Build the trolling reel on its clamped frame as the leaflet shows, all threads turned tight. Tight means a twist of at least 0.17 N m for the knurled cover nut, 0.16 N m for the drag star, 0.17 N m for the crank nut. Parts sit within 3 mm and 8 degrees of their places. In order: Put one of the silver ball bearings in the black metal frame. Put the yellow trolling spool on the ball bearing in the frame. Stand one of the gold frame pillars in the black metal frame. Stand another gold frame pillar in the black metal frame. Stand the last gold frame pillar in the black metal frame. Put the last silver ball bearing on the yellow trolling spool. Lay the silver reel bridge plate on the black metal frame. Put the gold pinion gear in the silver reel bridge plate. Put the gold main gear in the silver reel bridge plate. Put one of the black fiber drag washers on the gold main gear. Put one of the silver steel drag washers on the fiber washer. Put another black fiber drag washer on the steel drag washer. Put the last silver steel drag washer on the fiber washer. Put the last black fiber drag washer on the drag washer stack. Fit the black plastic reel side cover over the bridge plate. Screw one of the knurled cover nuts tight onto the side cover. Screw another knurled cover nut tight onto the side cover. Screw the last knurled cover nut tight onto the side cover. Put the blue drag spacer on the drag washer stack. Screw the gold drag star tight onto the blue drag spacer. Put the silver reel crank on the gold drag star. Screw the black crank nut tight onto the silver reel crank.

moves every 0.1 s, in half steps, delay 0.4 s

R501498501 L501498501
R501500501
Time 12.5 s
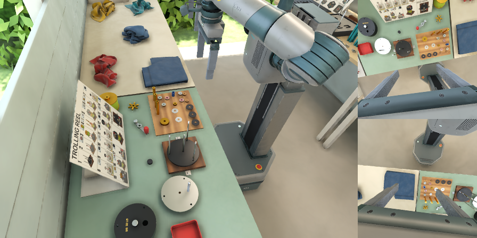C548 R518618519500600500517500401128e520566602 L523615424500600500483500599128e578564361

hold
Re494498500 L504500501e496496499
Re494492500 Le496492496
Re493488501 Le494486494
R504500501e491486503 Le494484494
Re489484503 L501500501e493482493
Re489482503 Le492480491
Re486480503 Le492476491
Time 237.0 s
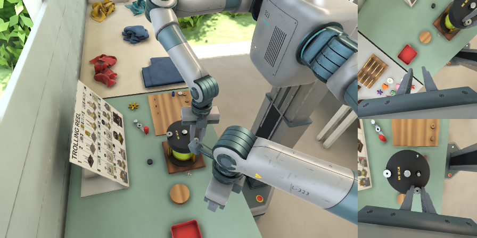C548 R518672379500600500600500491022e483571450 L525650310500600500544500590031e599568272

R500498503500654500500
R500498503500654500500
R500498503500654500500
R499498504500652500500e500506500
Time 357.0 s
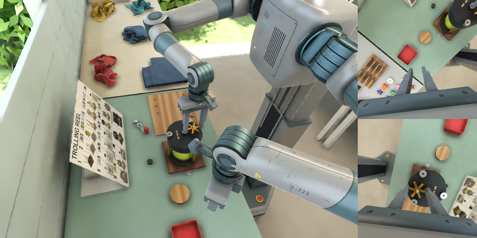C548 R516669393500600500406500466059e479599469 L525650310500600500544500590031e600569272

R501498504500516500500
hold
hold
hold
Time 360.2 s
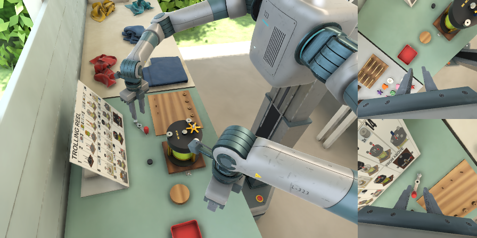C548 R452695433501600500568500573041e483618512 L525650310500600500544500590031e600569272

hold
hold
hold
R503504503
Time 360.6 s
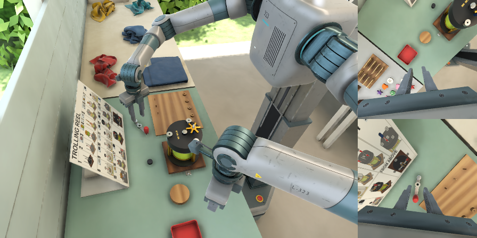C548 R452698433500600500572500570041e484620511 L525650310500600500544500590031e600569272

R503510503499502499500
R503520503
R503530503
R503542503500502500500
R503550503
R501552501
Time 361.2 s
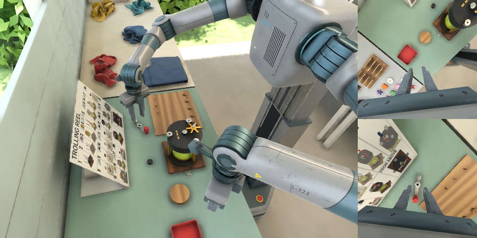C548 R452699433500600500572500569041e484620511 L525650310500600500544500590031e600569272

R503550503
R501542501
R500534503
R501522501
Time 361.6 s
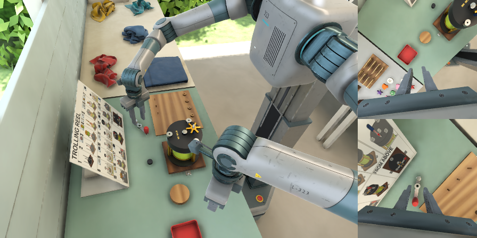C548 R452706433500600500573500569041e486624510 L525650310500600500544500590031e600569272

R503514503500500500460
hold
hold
hold
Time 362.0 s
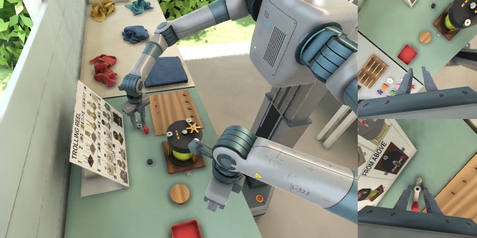C548 R452713433500600500573500568041e487627509 L525650310500600500544500590031e600569272

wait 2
R501484501500498500500
R504468501500492500500
R510440496499474501500
R524420488500454500500
R546398475500428500500
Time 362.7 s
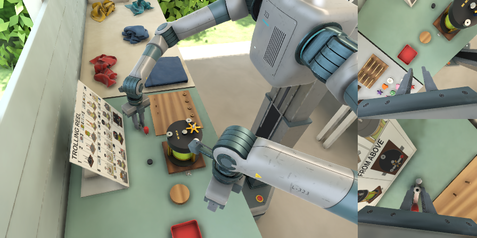C548 R452714433500600500573500569023e487627508 L525650310500600500544500590031e600569272

R567386460500406500500
R587380449500386500500
R601380440500372500500e468430464
R611386436501364499500e468428450
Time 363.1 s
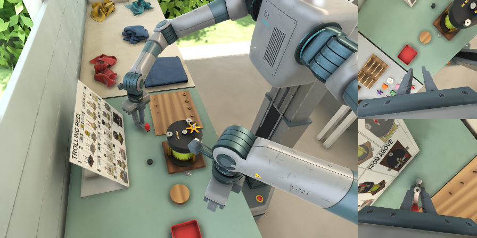C548 R454705432500600500561500579023e484622510 L525650311500600500544500590031e600569272

R615392432501360499500e471430439
R620398431501358499500e475432426
R623402428500358497500
R627408427501358499500
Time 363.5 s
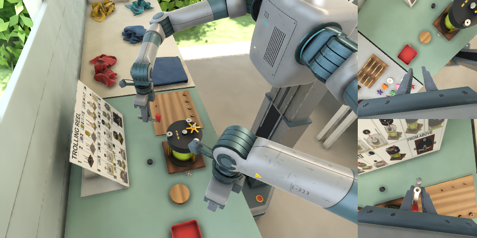C548 R468686423499600500501500600023e479611506 L525650310500600500544500590031e600569272

R630414424501362499500
R628424425500372500500
R621438429500386500500
R604460440499408499500
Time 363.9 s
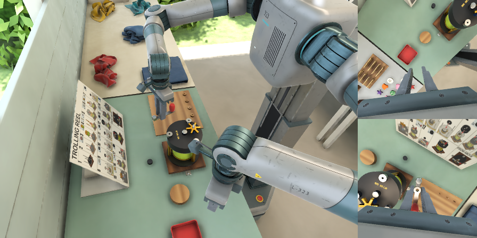C548 R487670411499600500429500571023e476600494 L525650310500600500544500590031e600569272

R584482452500430497500
R556502471500454497500
R533514485499472499500
R513514496500486500500
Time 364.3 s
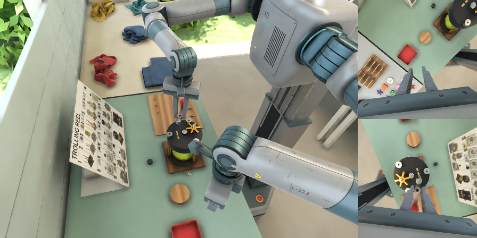C548 R507658399499600500400499507023e476592476 L525650310500600500544500590031e600569272

hold
R503502503500498500500
hold
hold
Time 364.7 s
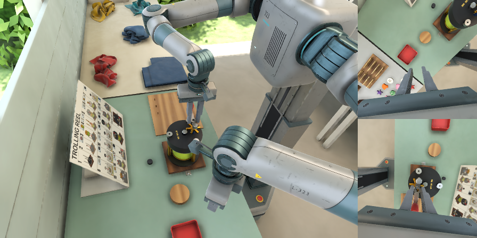C548 R515659393500600500402500481023e478593469 L525650310500600500544500590031e599569272

hold
R501498501
R501502501500498500500
R503506500
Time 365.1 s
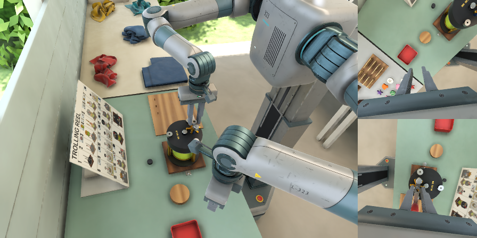C548 R516660393500600500402500479023e478593469 L525650310500600500544500590031e600569272

R501508501
R501508501
R500506503
R501506504
R503506503
R503508503
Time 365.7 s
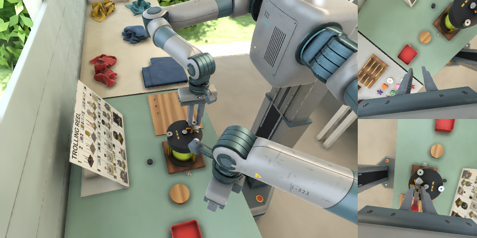C548 R516661393500600500402500478023e478594469 L525650310500600500544500590031e600569272

R501510501
R501512501
R503514503
R503512503
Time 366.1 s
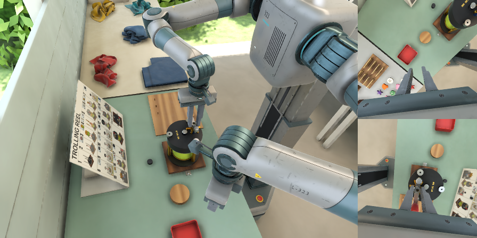C548 R516662393500600500402500478023e478595469 L525650310500600500544500590031e600569272

R503510503
R501508501499500501500
R500506503
hold
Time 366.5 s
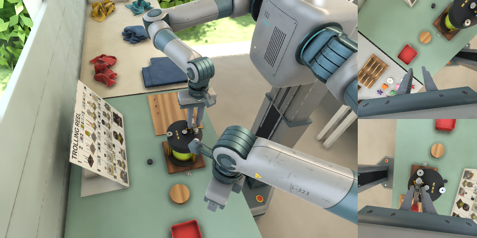C548 R516664393500600500402500478023e478597469 L525650310500600500544500590031e599569272

hold
hold
R503500503500500500511
hold
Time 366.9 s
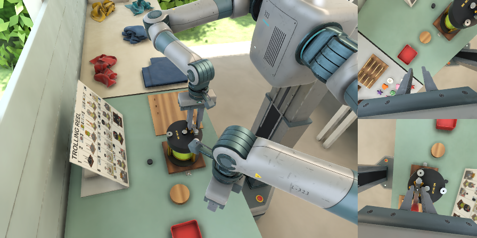C548 R516666393500600500402500478023e479598469 L525650310500600500544500590031e599569272

hold
hold
R501490501
R501476501
R501452501
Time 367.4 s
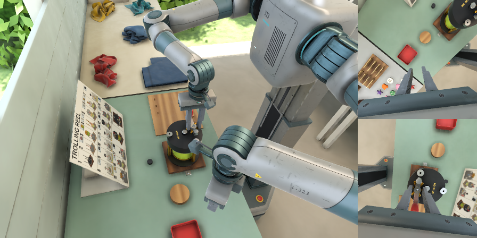C548 R516666393500600500402500478034e479598469 L525650310500600500544500590031e599569272

R503428503
R486412500500490500500
R455406491500470500500
R417430481500448500500
R382472470500428500500
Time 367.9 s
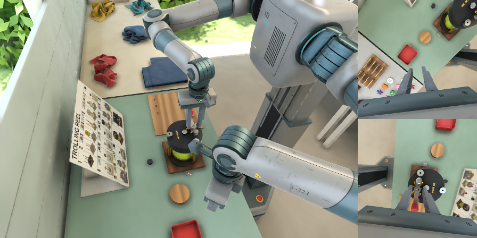C548 R516662393500600500402500478034e478594469 L525650310500600500544500590031e599569272

R363524466500416500507
R359566467500408500500
R369598469499410501500
R384622473499416501500
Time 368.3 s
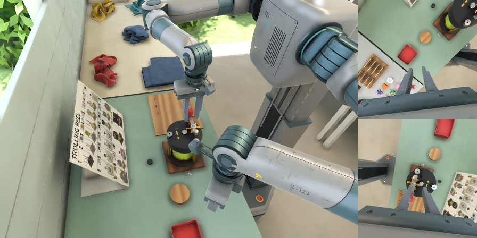C548 R508649391500600500408500461034e476585470 L525650310500600500544500590031e599569272

R404638476497434503500
R422652483500458503500
R441656488
R459654492
